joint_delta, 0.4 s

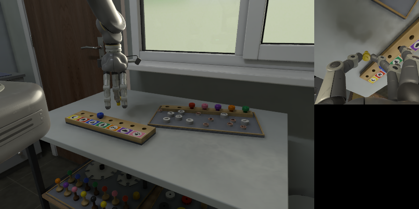R joints -9 41 -8 100 -4 46 143, 623 26 89, 1 0 -100, -93 -37 0, 21, tips 0 -24 175, 30 98 175, 0 20 177, -30 98 175. Torso joints 768. Base. Camera -116 -360 351, 90 27 -35, 28 -96 -2

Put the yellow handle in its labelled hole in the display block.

R403471511562501464584485t500513495i500496502m500480492r500496502 B500500500
